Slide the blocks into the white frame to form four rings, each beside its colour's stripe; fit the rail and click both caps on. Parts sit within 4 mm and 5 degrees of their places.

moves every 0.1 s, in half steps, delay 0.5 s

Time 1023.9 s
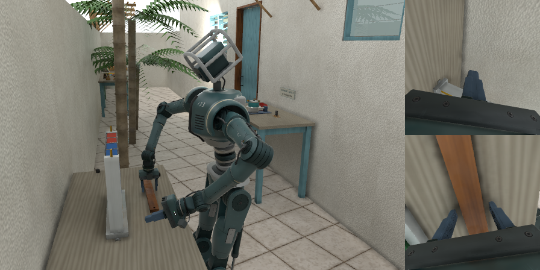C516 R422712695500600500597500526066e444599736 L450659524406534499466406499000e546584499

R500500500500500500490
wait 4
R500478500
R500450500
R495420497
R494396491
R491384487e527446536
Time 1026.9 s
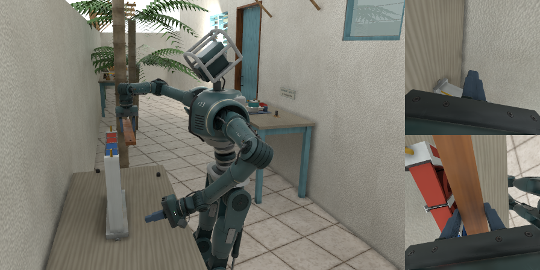C516 R402609660500600500596500527048e435562727 L450659524406534499466406499000e546584499

R494500494
hold
hold
hold
hold
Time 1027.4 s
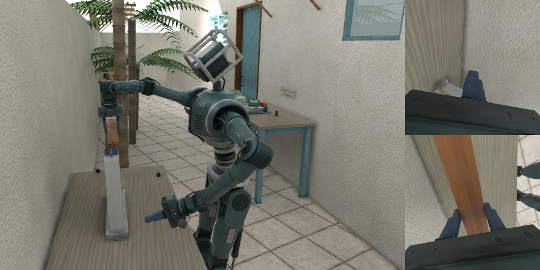C516 R390605636500600500596500527048e425558702 L450659524406534499466406499000e546584499

hold
R501500503
hold
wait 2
R499504497
R499510494498502499500
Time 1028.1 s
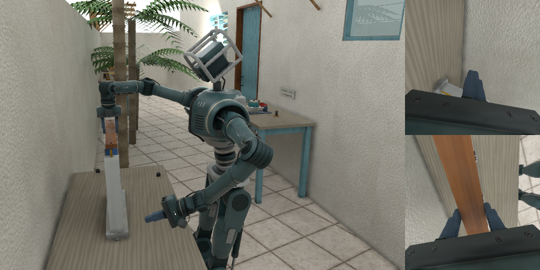C516 R389605636500600500596500527048e425558702 L450659524406534499466406499000e546584499

hold
hold
hold
hold
hold
hold
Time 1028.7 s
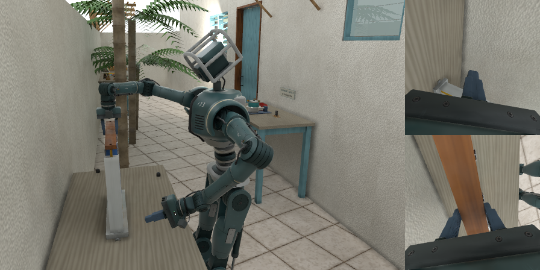C516 R389607636501600499597500526048e424559702 L450659524406534499466406499000e546584499

R501498498
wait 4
R500502500
R500504500
R500508500
R502508501
R502508501
R500508500
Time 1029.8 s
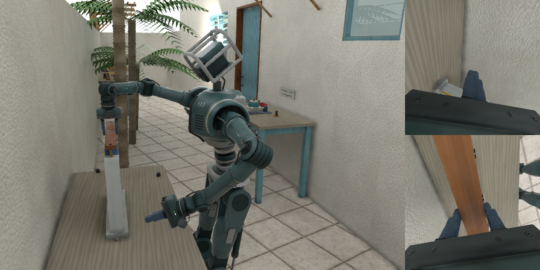C516 R389607635500600499596500526048e424559702 L450659524406534499466406499000e546584499

R500510500
R500510500
R500508500
R500508500
R500508500
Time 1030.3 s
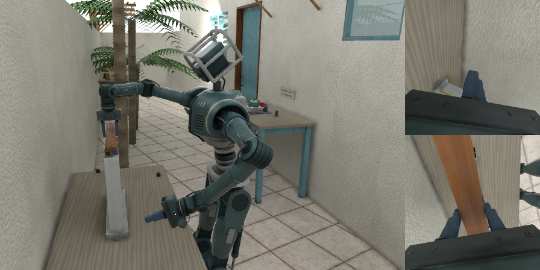C516 R389609635500600499596500526048e424561702 L450659524406534499466406499000e546584499

R500508500
R503508499
R503508499
R500508500
R500508500
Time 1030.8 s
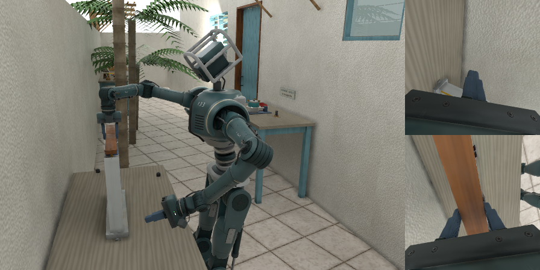C516 R389612635501600499596500526048e424562702 L450659524406534499466406499000e546584499

R500508500
R500508500
R500508500
R500508500
hold
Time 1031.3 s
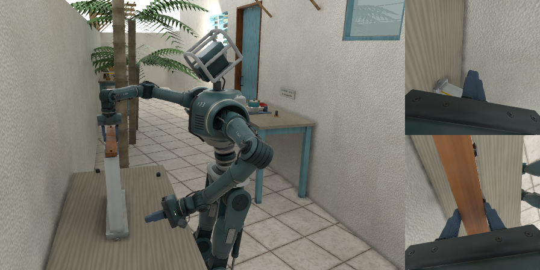C516 R389615635501600499596500526048e424563702 L450659524406534499466406499000e546584499

R500500500
hold
hold
hold
hold
hold
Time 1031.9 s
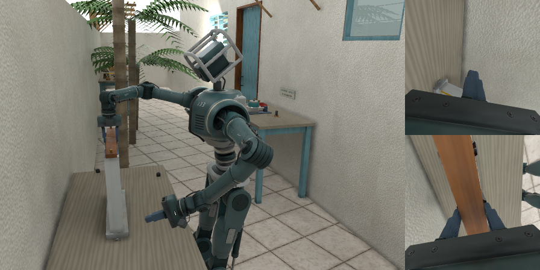C516 R389616635500600499596500526048e424564702 L450659524406534499466406499000e546584499

R500500500500500500516
hold
hold
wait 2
R500482500
R501458503500500500482
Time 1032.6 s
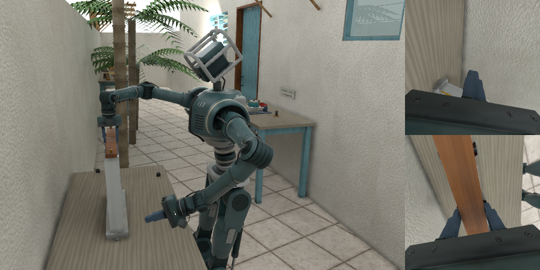C516 R389616635500600499596500526056e424564702 L450659524406534499466406499000e546584499

R505452518
R512462541
R521476575
R532488603
R537500618
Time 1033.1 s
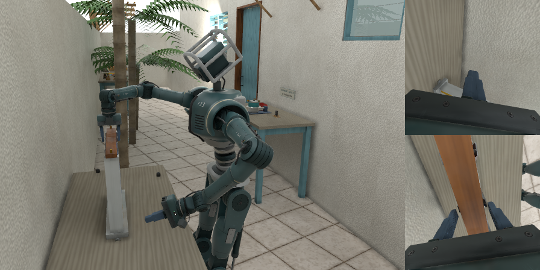C516 R389612635501600499596500526059e424562702 L450659524406534499466406499000e546584499

R537510621
R537524618
R534540614
R532554610
R531566605
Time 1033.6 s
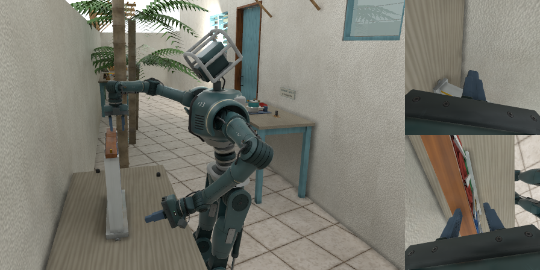C516 R396606658500600499596500526046e432561723 L450659524406534499466406499000e546584499

R530574598
R530580595
R529584589
R526588585503498499500
R525590584
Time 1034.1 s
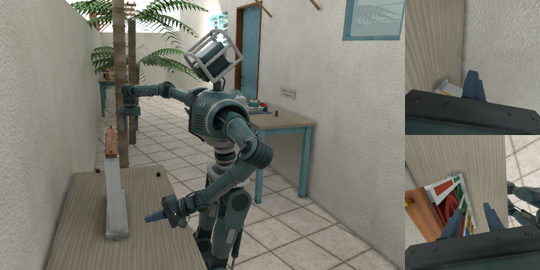C516 R405618689500600499596500526046e452571747 L450659524406534499466406499000e546584499

R525590584
R525590584
R526592583
R526592583
R526590583e521506504
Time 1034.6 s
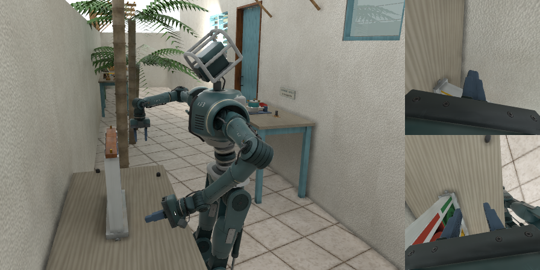C516 R412642714501600500596499527046e472578758 L450659524406534499466406499000e546584499

R526590583
R526592583
R524590582
R523586579
R519570567e464508489
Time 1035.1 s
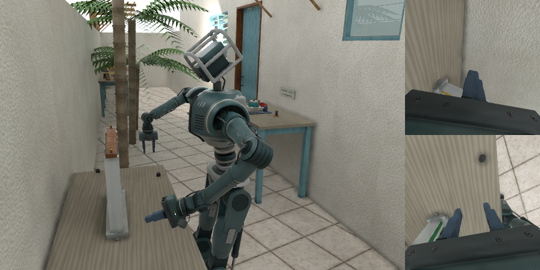C516 R419668737501600500596499527046e481579761 L450659524406534499466406499000e546584499

R514552549
R507528526
R503510507
hold
hold
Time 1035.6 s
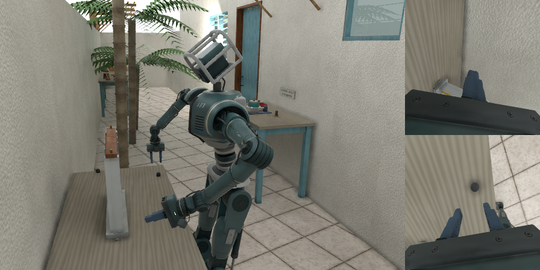C516 R425692759500600500596500527046e476581759 L450659524406534499466406500000e546584499

hold
hold
R499520502
R496542502
R497552501
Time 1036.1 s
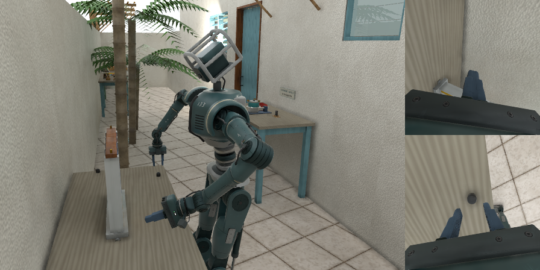C516 R426696762500600501596500527046e473582758 L450659524406534499466406499000e546584499

R500552500
R502544501
R500536500
R500532500
R500528500500500500460
R500516500500500500460
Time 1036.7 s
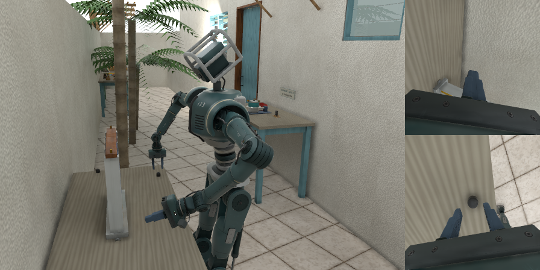C516 R426705762500600501596500527046e465587755 L450659524406534499466406499000e546584499

R502506501500500500460
R500500500500500500465
hold
hold
hold
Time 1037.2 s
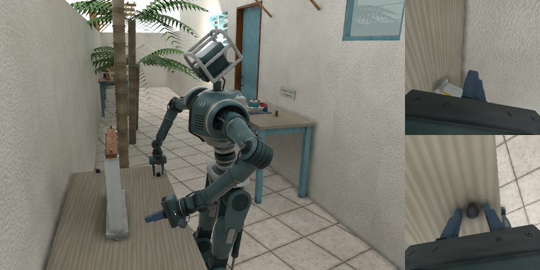C516 R426714762500600501596500527040e461593751 L450659524406534499466406499000e546584499

hold
R500478500
R500454500
R500426500
R499406502500504500500
R501392503500514500500
